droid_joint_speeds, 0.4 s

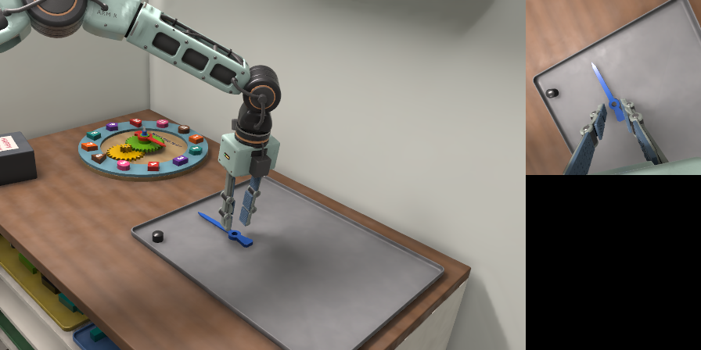R joints 17 65 -30 59 36 69 -120, 590 -301 54, 1 13 -99, 95 -31 -3, 33. Torso joints 321. Base. Camera -143 -873 639, 72 51 -46, 61 -79 8

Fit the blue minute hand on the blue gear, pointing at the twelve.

[0.10, 0.00, 0.15, -0.03, -0.06, 0.01, -0.51, 0.76, 0.000, 0.000, 0.000, 0.000]
